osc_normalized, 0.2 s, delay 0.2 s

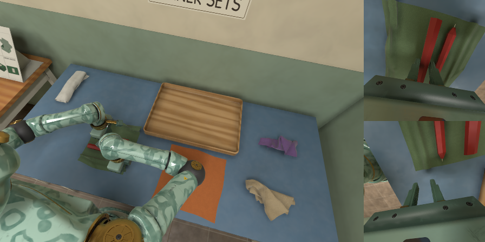R 337 -79 82, 1 0 -100, 100 0 1, 30. L 455 59 62, 1 -1 -100, -100 -1 -1, 24. Base. Camera 136 -342 874, 53 8 -85, 24 -97 5

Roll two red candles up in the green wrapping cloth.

[0.000, 0.000, 0.000, 0.000, 0.000, 0.000, 0.45, -0.007, -0.002, -0.086, 0.000, 0.000, 0.000, 0.63, 0.000, 0.000, 0.000]
